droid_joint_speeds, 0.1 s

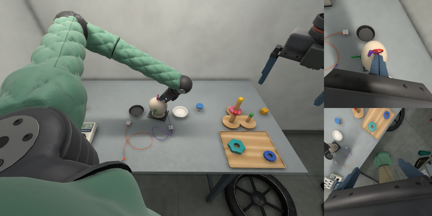R joints 102 30 -79 124 107 -98 96, 544 12 537, 0 0 -100, 0 -100 0, 110. L joints 94 61 -124 115 59 -96 -22, 632 496 151, -5 63 -77, 99 12 4, 1. Torso joints 817. Camera 126 56 776, 52 45 -73, 65 -76 0

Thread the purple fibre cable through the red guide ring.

[0.00, 0.00, 0.00, 0.00, 0.00, 0.00, 0.00, 0.00, 0.00, -0.04, 0.00, -0.01, 0.00, -0.05, 0.03, 1.00, 0.000]
